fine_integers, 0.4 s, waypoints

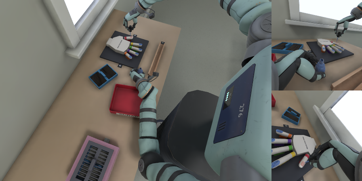R 576 -389 899, 0 0 -100, 82 57 0, 8, tips 12 26 105, 20 47 105, 3 48 105. L 417 -193 823, 2 -78 -63, -100 -4 1, 25, tips 13 -19 104, 19 -56 106, 3 -56 105. Base. Camera 268 227 1513, 15 -40 -90, -90 -44 5
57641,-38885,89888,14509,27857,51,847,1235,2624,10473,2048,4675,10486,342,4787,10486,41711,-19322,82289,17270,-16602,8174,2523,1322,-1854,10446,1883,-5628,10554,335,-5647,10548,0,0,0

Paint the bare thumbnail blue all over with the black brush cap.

57653,-38763,89175,14511,27854,59,0,1216,4443,9870,1874,3983,10213,421,3736,9932,41712,-19330,82268,17268,-16605,8182,1066,1533,-4781,9436,1711,-3675,9854,378,-4501,10134,19,1,-1
